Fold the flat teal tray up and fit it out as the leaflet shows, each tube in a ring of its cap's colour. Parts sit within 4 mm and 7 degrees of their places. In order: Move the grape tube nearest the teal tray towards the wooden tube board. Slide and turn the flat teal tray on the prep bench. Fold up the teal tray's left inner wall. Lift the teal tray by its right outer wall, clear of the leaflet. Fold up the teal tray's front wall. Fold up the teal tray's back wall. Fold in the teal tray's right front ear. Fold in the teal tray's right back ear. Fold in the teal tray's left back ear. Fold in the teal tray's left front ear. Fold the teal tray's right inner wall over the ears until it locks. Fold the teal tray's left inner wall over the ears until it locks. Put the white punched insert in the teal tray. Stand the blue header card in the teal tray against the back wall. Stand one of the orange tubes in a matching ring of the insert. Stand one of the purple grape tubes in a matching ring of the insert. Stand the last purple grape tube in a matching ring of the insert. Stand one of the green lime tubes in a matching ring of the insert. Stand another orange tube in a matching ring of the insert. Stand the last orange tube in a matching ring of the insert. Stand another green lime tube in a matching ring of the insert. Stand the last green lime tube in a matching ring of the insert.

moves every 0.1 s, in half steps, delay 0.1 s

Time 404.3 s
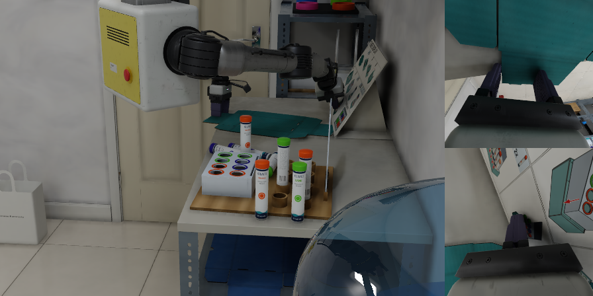C520 R604657797538582543592473471000e554598705 L496668804496599490462489408061e427594835

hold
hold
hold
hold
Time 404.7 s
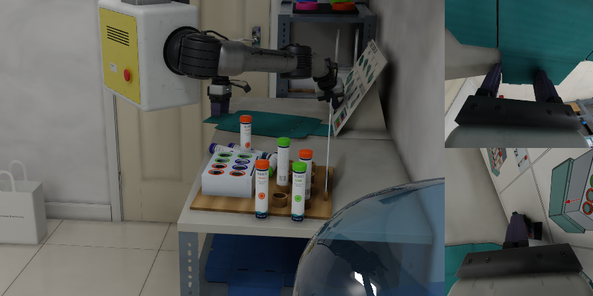C520 R604657797538582543592473471000e554598705 L496668804496599490462490408061e427594835

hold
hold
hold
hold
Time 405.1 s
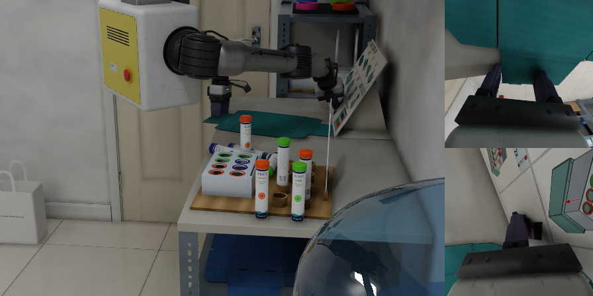C520 R604657797538582543592473471000e554598705 L496668804496599490462490408061e427594835

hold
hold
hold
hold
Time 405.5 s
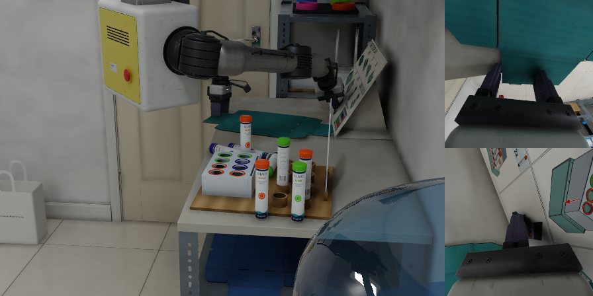C520 R604657797538582543592473471000e554598705 L496668804496599490462490408061e427594835

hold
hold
L494512482
L494512480493498503500
L493512477
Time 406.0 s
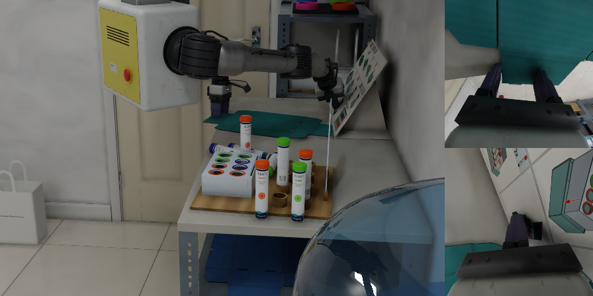C520 R604657797538582543592473471000e554598704 L496668804497599490462490408062e427594835

L493512477492498505500
L491512476
L491512476493496503500
L491512476
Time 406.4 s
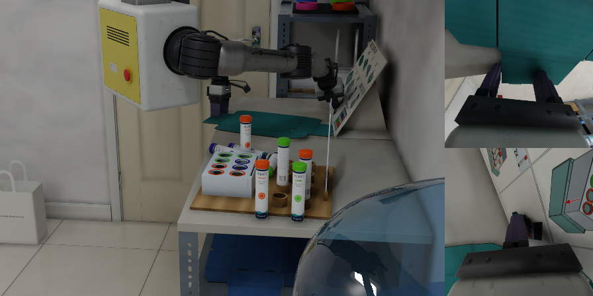C520 R604657797538582543592473471000e554598705 L496668803496599490463489408062e426594835

L491512476e504496500
L493512477492498505500e504498500
L491512476
L492512474493498503500
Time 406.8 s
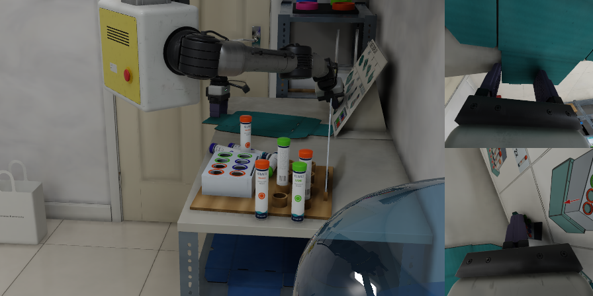C520 R604657797538582543592473471000e554598704 L495668802497599489465489407062e427593835

L492512474495498504500
L492512474492498505500
L493512477493498503500
L492512474493498503500
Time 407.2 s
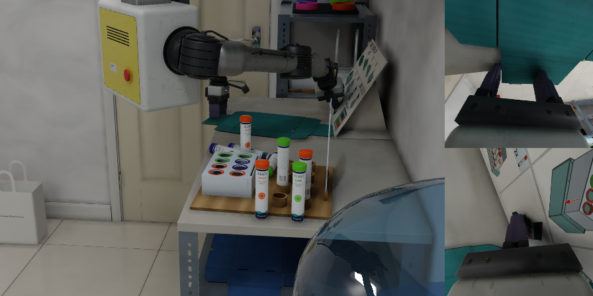C520 R604657797538582543592473471000e554598704 L495668800496599489466489407062e426594835

L492512474
L493512477492498505500
L493512477
L492512474492498505500
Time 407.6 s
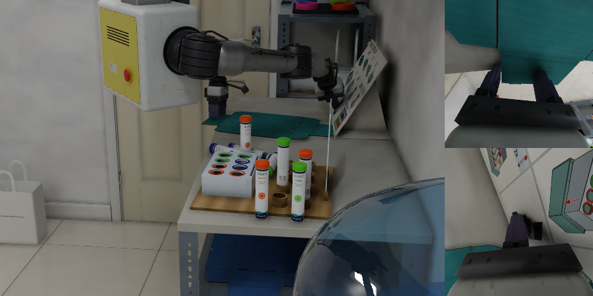C520 R604657797538582543592473471000e554598704 L494668799497599489468489406062e426594835

L492514471
L490514470493498503500
L489512468492498505507
L489512468
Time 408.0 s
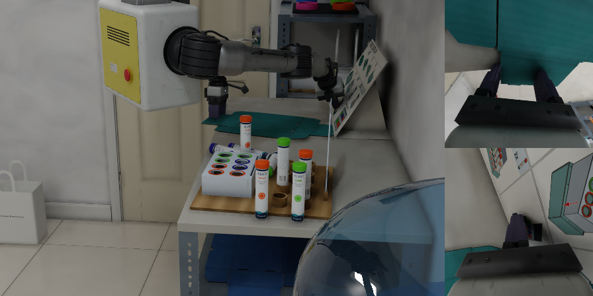C520 R604657798538582543592473471000e554598705 L494668798498599490470489405063e426594835

L490512470491500504500
L490512470491500504500
L490512470
L491512469492498505500
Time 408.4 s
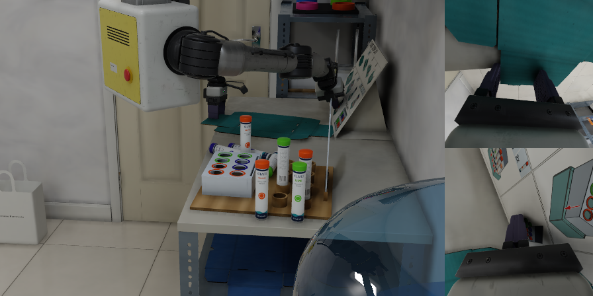C520 R604657798538582543592473471000e554598704 L493668796497599489470489405063e426594835

L491512469
L490512470
L490512470492500505500
L490512470492498505500
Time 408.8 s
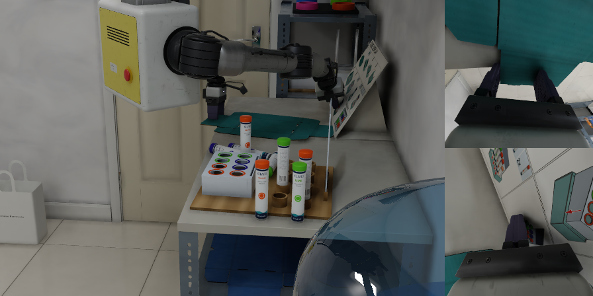C520 R604657798538582543592473471000e554598704 L493668795498599489472489405063e426595835

L491512469
L491512469
L491512469491498504500
L491512469
